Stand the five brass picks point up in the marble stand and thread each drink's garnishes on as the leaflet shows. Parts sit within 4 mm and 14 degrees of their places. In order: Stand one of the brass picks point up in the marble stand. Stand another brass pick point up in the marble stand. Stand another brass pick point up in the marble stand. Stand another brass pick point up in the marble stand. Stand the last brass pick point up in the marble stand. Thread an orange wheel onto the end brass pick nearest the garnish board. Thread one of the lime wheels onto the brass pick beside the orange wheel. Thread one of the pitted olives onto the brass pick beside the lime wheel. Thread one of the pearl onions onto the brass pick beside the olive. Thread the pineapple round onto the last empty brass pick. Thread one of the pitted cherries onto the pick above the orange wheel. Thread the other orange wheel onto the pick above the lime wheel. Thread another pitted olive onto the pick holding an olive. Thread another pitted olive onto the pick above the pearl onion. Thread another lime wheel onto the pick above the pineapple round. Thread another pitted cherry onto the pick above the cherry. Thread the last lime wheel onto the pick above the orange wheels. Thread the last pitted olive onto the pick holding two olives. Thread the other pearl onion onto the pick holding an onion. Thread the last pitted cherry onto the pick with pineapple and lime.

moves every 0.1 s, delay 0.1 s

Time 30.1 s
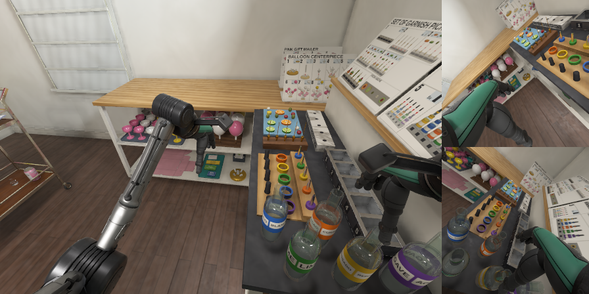C536 R567578306500600501526500597096t515488623i521606624m504606625r487607622l472604602e622558228 L485591361500600500474500403096t515512623i521394624m504394625r487393622l472396602e439595286 E515528

hold
E510503
E535510
E565518
E587524
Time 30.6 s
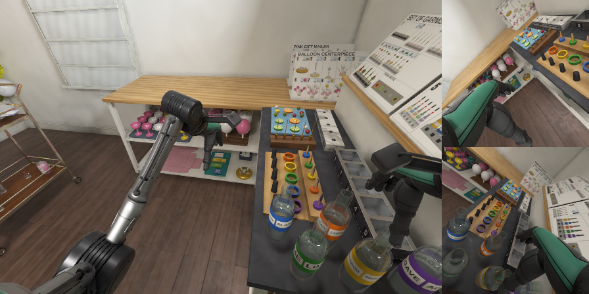C538 R575577299500600501536500593096t515488623i521606624m504606625r487607622l472604602e622557215 L500590362500600500464500407096t515512623i521394624m504394625r487393622l472396602e446594292 E522530

E589525
E569519
hold
hold
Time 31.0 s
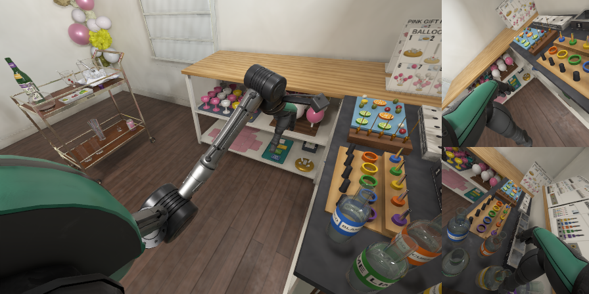C541 R594576273500600501563500578096t515488623i521606624m504606625r487607622l472604602e612556179 L542589356500600500437500422096t515512623i521394624m504394625r487393622l472396602e468593307 E540535

hold
hold
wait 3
Lm500502500
Li498500500m500519499r500511501l500502501
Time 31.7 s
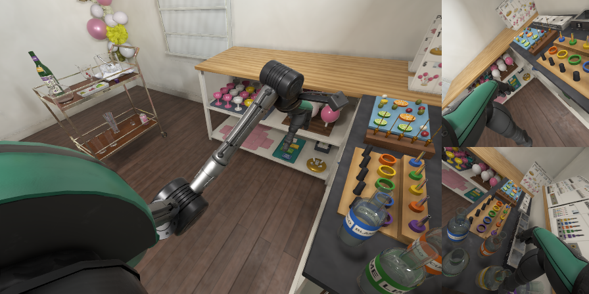C541 R595576271500600501565500576096t515488623i521606624m504606625r487607622l472604602e611556177 L544589356500600500435500424096t515512623i521394624m504394625r487393622l472396602e470593307 E541535

Li496500500m500544485r500542494l502524507
Li495500500m501555462r502563467l506554496
Lm502541456r503551448l507561468
Li498500500m502518469l505539455
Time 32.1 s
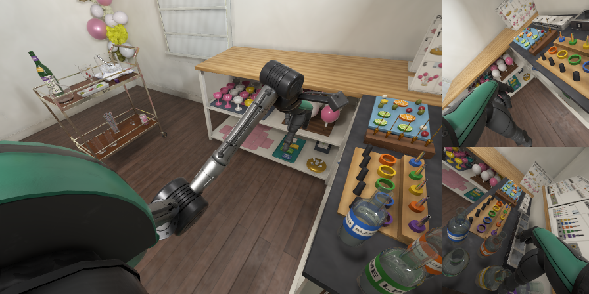C541 R595576271500600501565500576096t515488623i521606624m504606625r487607622l472604602e611556177 L544589356500600500435500424073t515512623i516395624m505452591r489457591l477450598e470593307 E541535

Lm501504487l501511465
Lm500501494l500499484
Li500501500m500500495r500499495l500499494
R500495500 L499496500500498500500t500494501i500506501l501500497
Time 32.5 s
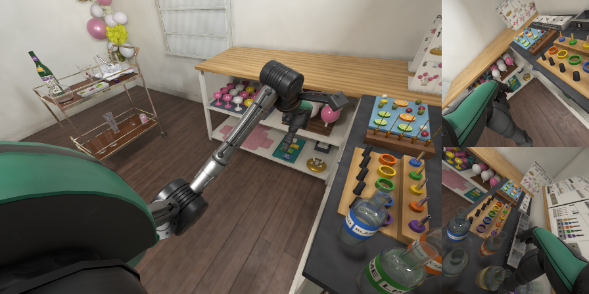C541 R595576271500600501565500576096t515488623i521606624m504606625r487607622l472604602e611556177 L544589356500600500435500424072t515512623i516395624m506457576r490460569l478461561e470593307 E541535

R501487501 L498490499500495500500t500489501i500511501
R502476502 L496481498500492500500t500488501i500515501
R503466503 L494473498500488500500t500487500i500514500
R503466503 L494473498500488500500t500487500i500513500
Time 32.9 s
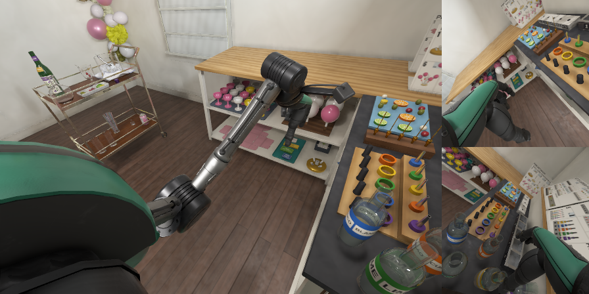C541 R596567272500600501565500576096t515488623i521606624m504606625r487607622l472604602e612554181 L543582355500600500444500417050t515499624i516411625m506456574r490460566l479461560e473591309 E541535

R502473503 L495479498500490500500t500487500i500513500
R501484502 L497487499500494500500t500487500i500513500
Lt500489500i500512500
R500498500 Lt500490500i500512500
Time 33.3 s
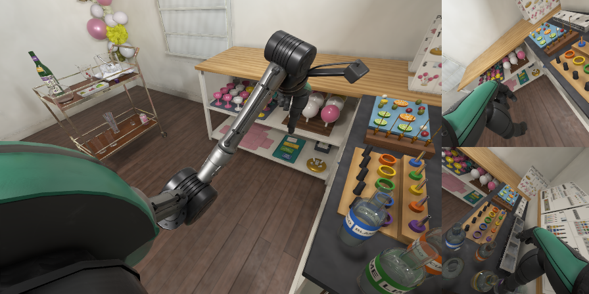C541 R596559273500600501565500576096t515488623i521606624m504606625r487607622l472604602e613552185 L541576355500600500453500412026t515483624i516427625m506456574r490460566l479461560e476588311 E541535

Lt500491500i500509500
Lt500491500i499505500
Lt500499500i500503500
L500499500t501487496i502516495m500500498r500500498l500499498
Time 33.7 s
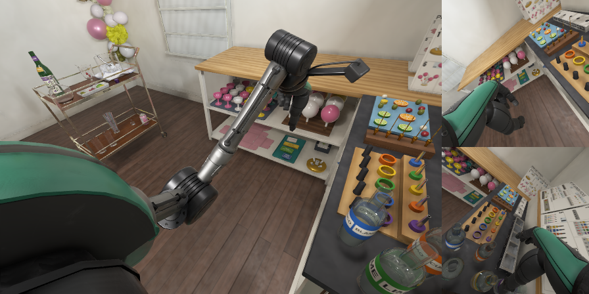C541 R596559273500600501565500576096t515488623i521606624m504606625r487607622l472604602e613552185 L541576355500600500453500412013t515474624i515436625m506456574r490460566l479461560e476588311 E541535

L503496499501500500500t500497500i500501500m500500501r500500499l500500499
L508491496502501499500t501492498i501506498m500501500e500493507
L514485492503501497500t501483494i502514494m500500498r500500498l500500498e499488512
L518480488504502496500t499503501i499496501m500500501r500500501l500500501e498483516
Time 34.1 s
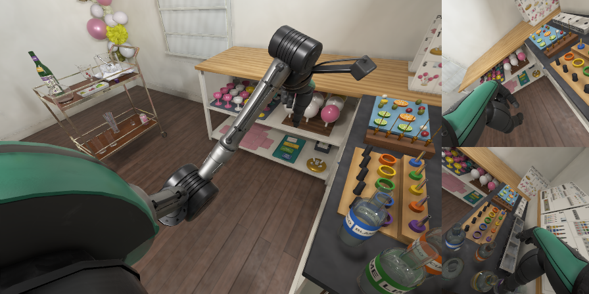C541 R596559273500600501565500576096t515488623i521606624m504606625r487607622l472604602e613552185 L545573353502600503452503412000t516463622i517447622m506457573r490460565l479461558e476586313 E541535

L522476484505502496500t499507502i498490503m500500501e499478519
L523476482506502496500t499509503m500500502e498472522
L522478480505501496500t500503501i499495501e496468523
L519482479504500497500e493464523
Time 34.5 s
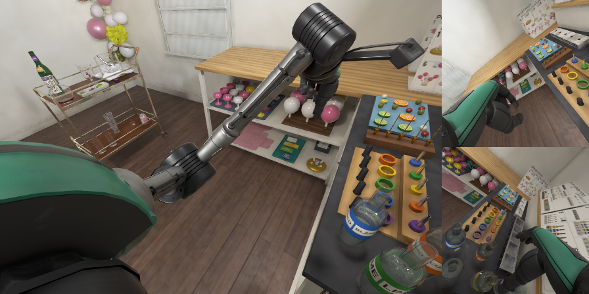C541 R596559273500600501565500576096t515488623i521606624m504606625r487607622l472604602e613552185 L554563346507599510450513414008t515470624i515438625m506457574r490460566l479461560e475575322 E541535

L513488481503498498500e490460523
L507495485502496499500e486458522
L500502491500493500500e482456520
L492508499498489500500e480456516
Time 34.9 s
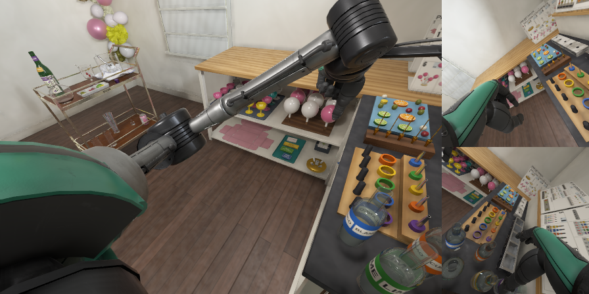C541 R596559273500600501565500576096t515488623i521606624m504606625r487607622l472604602e613552185 L558561340508599514455516412008t515470624i515437625m506457575r490460566l479461560e470557331 E541535

L484512506497486500500e477457512
L477514512496483500500e474459509
L470514517495480500500e474462505
L466515520495478499500e473466502
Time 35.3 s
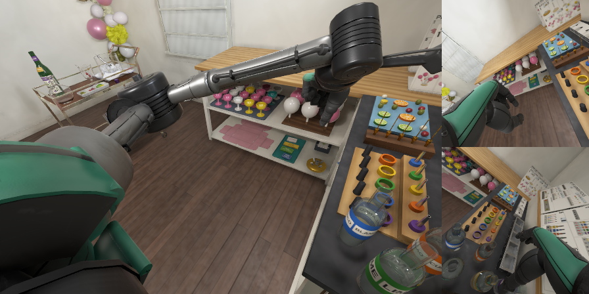C541 R596559273500600501565500576096t515488623i521606624m504606625r487607622l472604602e613552185 L549567344504599511477512403008t515470624i515437625m506457575r490460566l479461560e460541335 E541535

L464514520495478499500e473471500
L464513519495478498500e476475498
L467510517495479498500e478479497
L470508514495481498500e481485497
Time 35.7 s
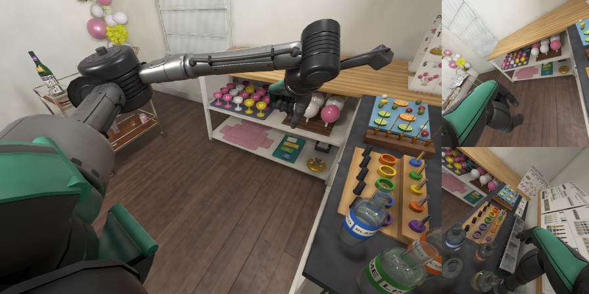C541 R596559273500600501565500576096t515488623i521606624m504606625r487607622l472604602e613552185 L535572352505600505508505400008t515470624i515437625m506457575r490460566l479461560e449530334 E541535

Re500499499 L475507511496485498500e484489497
L481506507497489498500e488493497
L489501504499493499500e493494498
L494503501e498500500
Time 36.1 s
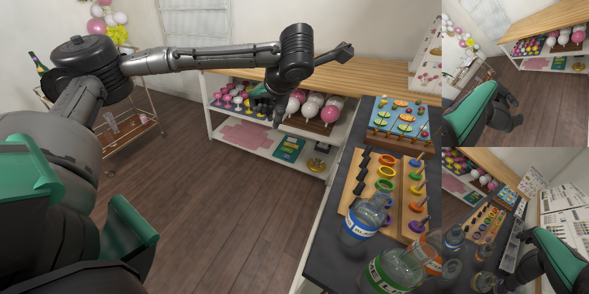C541 R596559273500600501565500576096t515488623i521606624m504606625r487607622l472604602e613552185 L527575355507600502525500403008t515470624i515437625m506457575r490460566l479461560e444527333 E541535

Re500500500
hold
L501498500500500500500
L499501499
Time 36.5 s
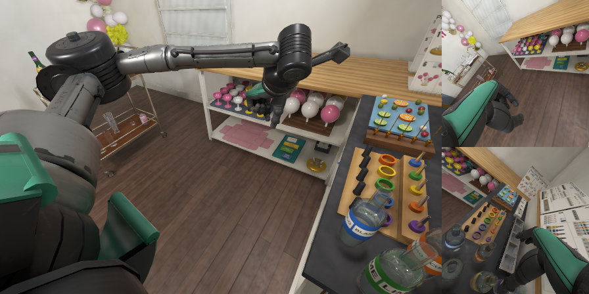C541 R596560273500600501565500576096t515488623i521606624m504606625r487607622l472604602e613552185 L527575355507600502526500403008t515470624i515437625m506457575r490460566l479461560e444526333 E541535

B500502498
B501505495
B502510490
B503516485
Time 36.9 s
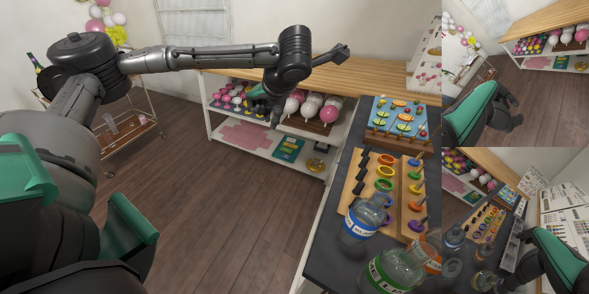C541 R596560273500600501565500576096t515488623i521606624m504606625r487607622l472604602e613552185 L526575355507600502526500403008t515470624i515437625m506457575r490460566l479461560e444526333 E541535

B504521480
B505526475
B506530470
B507535465
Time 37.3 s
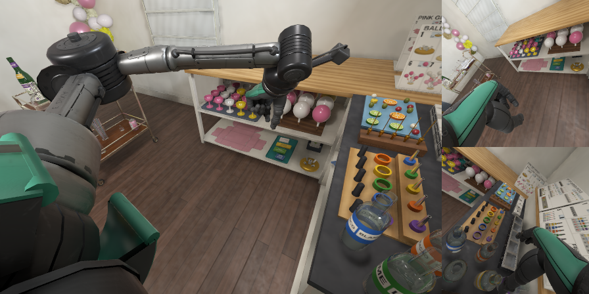C541 R596560273500600501565500576096t515488623i521606624m504606625r487607622l472604602e613552185 L526575355507600502526500403008t515470624i515437625m506457575r490460566l479461560e444526333 E541535

B508539461
B509544457
B510548453
B511552449
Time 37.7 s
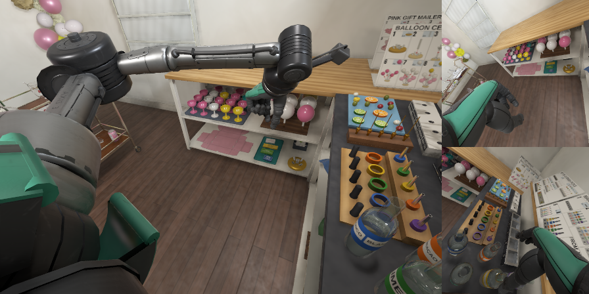C541 R596560273500600501565500576096t515488623i521606624m504606625r487607622l472604602e613552185 L526575355507600502526500403008t515470624i515437625m506457575r490460566l479461560e444526333 E541535

B512555445
B513559442
B514562439
B515565436
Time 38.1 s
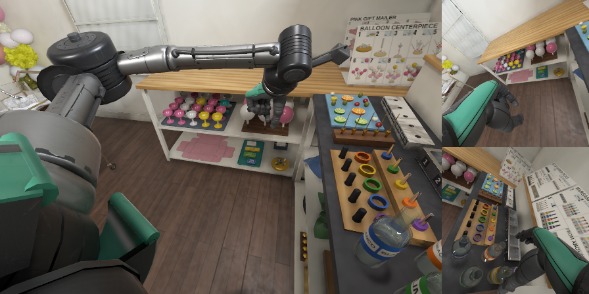C541 R596560273500600501565500576096t515488623i521606624m504606625r487607622l472604602e613552185 L526575355507600502526500403008t515470624i515437625m506457575r490460566l479461560e444526333 E541535

B516567433
B517570431
B517572429
B517573427
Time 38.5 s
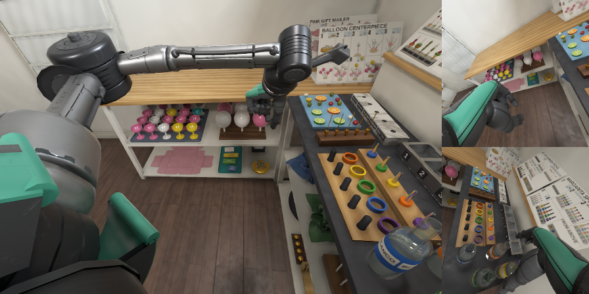C541 R596560273500600501565500576096t515488623i521606624m504606625r487607622l472604602e613552185 L526575355507600502526500403008t515470624i515437625m506457575r490460566l479461560e444526333 E541535

B518574426
B518575426
B518576425
B518576424
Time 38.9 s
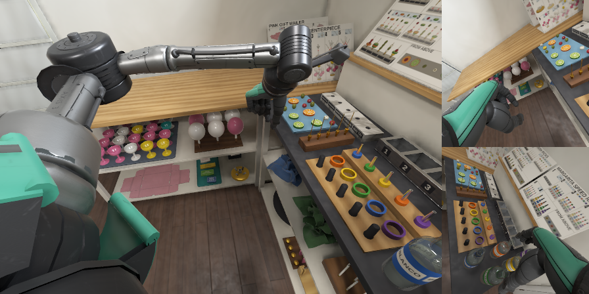C541 R596559273500600501565500576096t515488623i521606624m504606625r487607622l472604602e613552185 L526575355507600502526500403008t515470624i515437625m506457575r490460566l479461560e444526333 E541535

B519576424
B518576425
B518575426
B517574427
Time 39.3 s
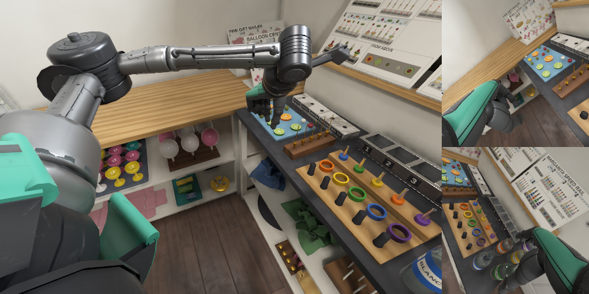C541 R596559273500600501565500576096t515488623i521606624m504606625r487607622l472604602e613552185 L527575355507600502526500403008t515470624i515437625m506457575r490460566l479461560e444526333 E541535

B517572428
B517571430
B517569432
B515566434
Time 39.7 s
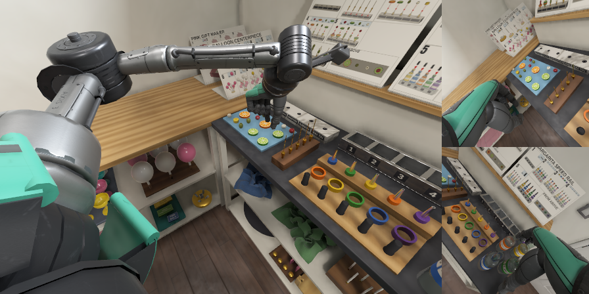C541 R596559273500600501565499576096t515488623i521606624m504606625r487607622l472604602e613552185 L527575355507600502526500403008t515470624i515437625m506457575r490460566l479461560e444526333 E541535

B514563437
B514561440
B513558443
B512554446
